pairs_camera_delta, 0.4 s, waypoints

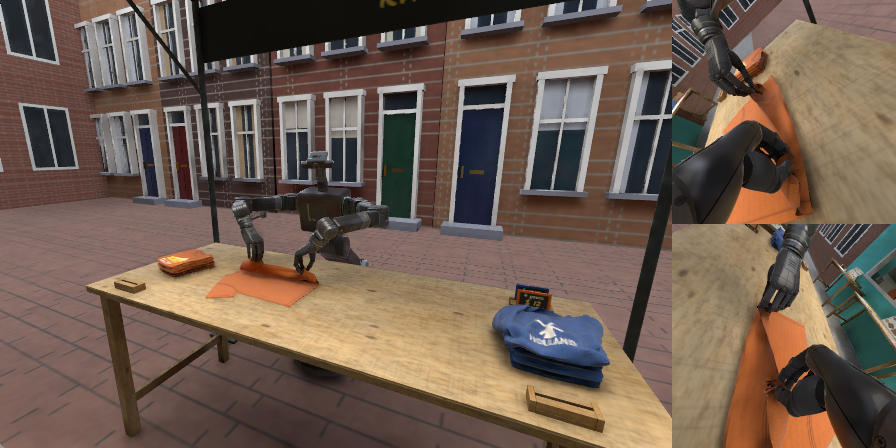R -352 149 1375, 0 97 24, 66 18 -73, 0, tips 17 44 122, 20 60 126, 4 58 124, -12 54 121, -28 56 109. L -127 198 1314, 1 98 22, 94 6 -33, 0, tips 17 -46 121, 22 -61 125, 4 -60 124, -12 -57 121, -27 -59 109. Base. Camera 545, 0 -98 -22

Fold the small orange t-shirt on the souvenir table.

R: position x=-15 y=+37 z=-22 rotation rx=+0.0 ry=-1.6 rz=-0.4 grip=-1 thumb thumb_x=+1 thumb_y=+14 thumb_z=-6 index index_x=+0 index_y=-14 index_z=-5 middle middle_x=+0 middle_y=-4 middle_z=-2 ring ring_x=+0 ring_y=+1 ring_z=+0 little little_x=+0 little_y=+1 little_z=+0 | L: position x=-7 y=+15 z=-11 rotation rx=-0.3 ry=-1.2 rz=-0.3 thumb thumb_x=+1 thumb_y=-11 thumb_z=-5 index index_x=-1 index_y=+12 index_z=-4 middle middle_x=+0 middle_y=+4 middle_z=-2 ring ring_x=+0 ring_y=+0 ring_z=+0 little little_x=+0 little_y=+0 little_z=+0 | base forward=+0 left=+0 turn_left=+0.0
